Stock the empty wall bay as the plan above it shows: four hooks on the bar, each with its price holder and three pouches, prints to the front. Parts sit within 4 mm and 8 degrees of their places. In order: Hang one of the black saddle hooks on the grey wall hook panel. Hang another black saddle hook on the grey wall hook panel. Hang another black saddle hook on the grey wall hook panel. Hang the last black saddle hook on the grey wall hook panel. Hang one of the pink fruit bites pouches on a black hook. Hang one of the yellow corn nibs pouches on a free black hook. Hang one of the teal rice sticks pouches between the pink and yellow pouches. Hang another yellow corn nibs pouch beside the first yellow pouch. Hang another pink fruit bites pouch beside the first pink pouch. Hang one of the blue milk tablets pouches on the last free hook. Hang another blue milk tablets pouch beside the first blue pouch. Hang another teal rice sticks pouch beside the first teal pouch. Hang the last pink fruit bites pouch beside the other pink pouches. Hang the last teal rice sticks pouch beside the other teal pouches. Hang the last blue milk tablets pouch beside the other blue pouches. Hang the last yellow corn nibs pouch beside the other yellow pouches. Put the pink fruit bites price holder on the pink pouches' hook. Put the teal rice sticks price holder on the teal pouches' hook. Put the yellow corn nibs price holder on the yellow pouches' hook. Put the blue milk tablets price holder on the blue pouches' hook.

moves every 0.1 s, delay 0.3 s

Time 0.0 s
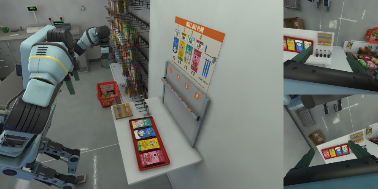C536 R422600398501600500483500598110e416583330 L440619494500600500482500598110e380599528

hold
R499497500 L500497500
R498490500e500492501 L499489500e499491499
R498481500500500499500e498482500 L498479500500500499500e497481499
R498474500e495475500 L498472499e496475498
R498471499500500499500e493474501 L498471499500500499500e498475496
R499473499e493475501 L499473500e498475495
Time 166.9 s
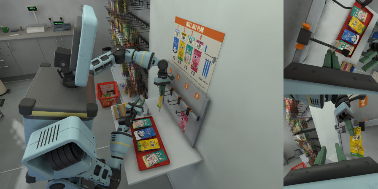C536 R500664458545488589589500455030e460699338 L535666466498595470412484455002e461600495

hold
hold
hold
L500501500
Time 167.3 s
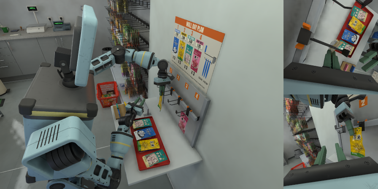C536 R501664458545488589589500455030e460699338 L535666466498595470412484455002e461600495

L500502500
L500503500
hold
hold
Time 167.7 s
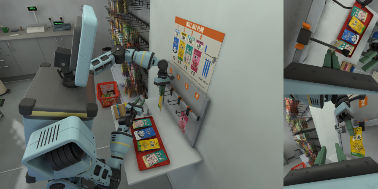C536 R501664458545488589589500455030e460699338 L535666466498595470412484455002e461600495

hold
hold
hold
L499500500500500501500
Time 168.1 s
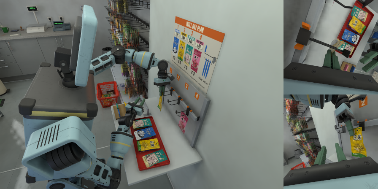C536 R501664458545488589589500455030e460699338 L535667466498595470412484455002e461600495

L497499500500500503500
L496497499499500504500
L496496499499500504500
L497497499499500504500
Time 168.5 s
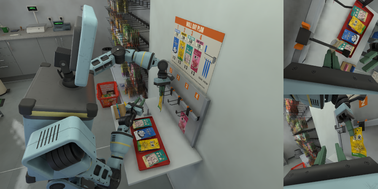C536 R500664458545488589589500455030e460699338 L535667466498595470412484455002e461600495

L497497499499500504500
hold
hold
hold
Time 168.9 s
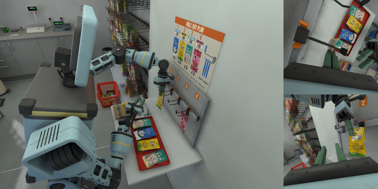C536 R501664458545488589589500455030e460699338 L533665466493595469413479455002e462600494

hold
hold
hold
L499500501
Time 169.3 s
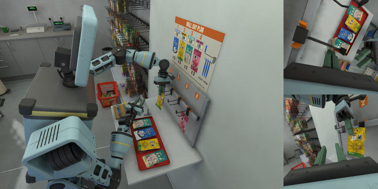C536 R501664458545488589589500455030e460699338 L533665466490594469414476455002e462601493

hold
L501500501
L502501501
L503502501
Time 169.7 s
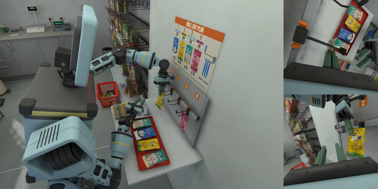C536 R501664458545488589589500455030e460699338 L532665466490594469414476455002e462601494

L503502501
L503501501
hold
hold
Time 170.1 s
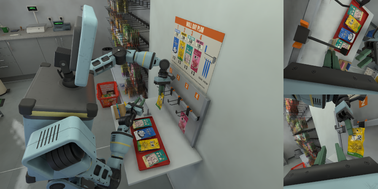C536 R501664458545488589589500455030e460699338 L533665466490594468414476455002e463601493

hold
hold
hold
hold
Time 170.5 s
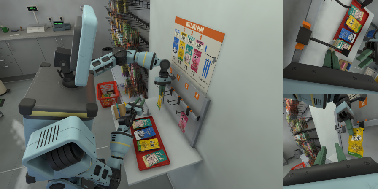C536 R501664458545488589589500455030e460699338 L534665466490594468414476455002e463602493

hold
L499500500
L498499499
L497498499
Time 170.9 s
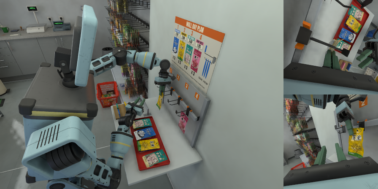C536 R501664458545488589589500455030e460699338 L534665466490594469414476455002e463602493

L496498499
L496498499
L496498499
L497498499
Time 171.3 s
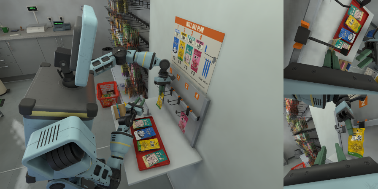C536 R501664458545488589589500455030e460699338 L533665466490594469414476455002e463601493

L497498499
hold
hold
hold
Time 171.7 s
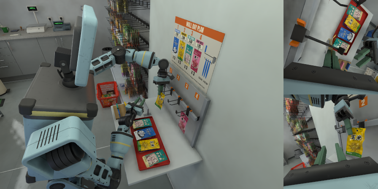C536 R501664458545488589589500455030e460699338 L532664466490594469414476455002e461600495

hold
hold
hold
hold
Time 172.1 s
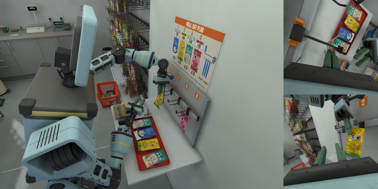C536 R501664458545488589589500455030e460699338 L531664465490594469414476455002e461600495

L500499500
L500498500
L500497500
hold
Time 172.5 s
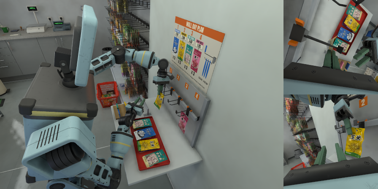C536 R501664458545488589589500455030e460699338 L531664465490594469414476455002e461600495

L501500501
L502501501
L503501501
L503501500
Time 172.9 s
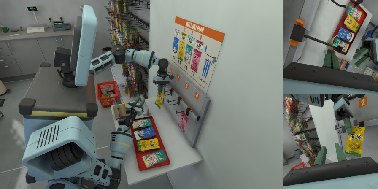C536 R501664458545488589589500455030e460699338 L531663465490594469414476455002e461600495

L503502500e502499496
L503503501
L503502501
L503503501
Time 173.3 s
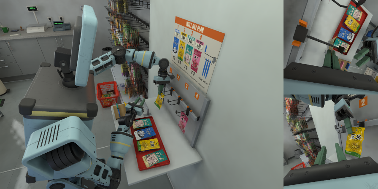C536 R501664458545488589589500455030e460699338 L532664466490594468414476455002e462600494

L503502501
hold
hold
hold
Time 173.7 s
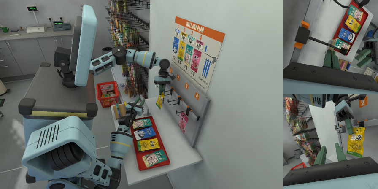C536 R501664458545488589589500455030e460698338 L533665466490594468414476455002e463601493

hold
hold
hold
hold
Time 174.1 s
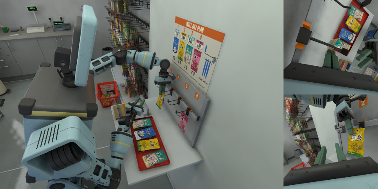C536 R501664458545488589589500455030e460698338 L534665466490594468414476455002e463601492

hold
hold
hold
L500500501501497499500
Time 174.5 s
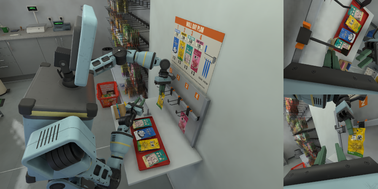C536 R501664458545488589589500455030e460698338 L534665466490594469414476455002e463601492

L500500501502494498500
L500501500502491497500
L501502500503489496500
L503502501504489494500
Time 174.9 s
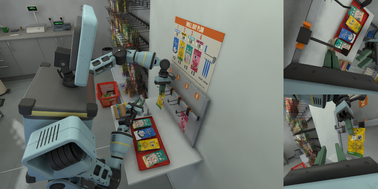C536 R501664458545488589589500455030e460698338 L534665466491595469414477454002e463601493

L504502502504491492500
L506503502504495491500
L509502503503499490500
L509502503503501492500
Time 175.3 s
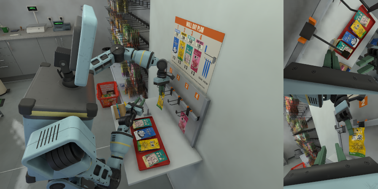C536 R501664458545488589589500455030e460698338 L534665467500596472420483442002e459597496

L507501503502502495500e499496499
L504500502501501497500
hold
hold
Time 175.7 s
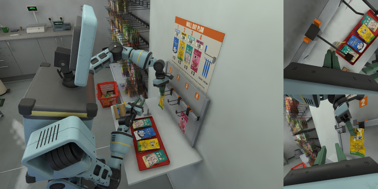C536 R500664458545488589589500455030e460698338 L537667468515596478422498437002e456596498

hold
hold
hold
hold
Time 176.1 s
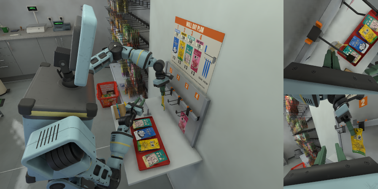C536 R500664458545488589589500455030e460698338 L538667468517596479421500438002e456595498

hold
L501500500
L501500499500500499500
L502501498501500498500
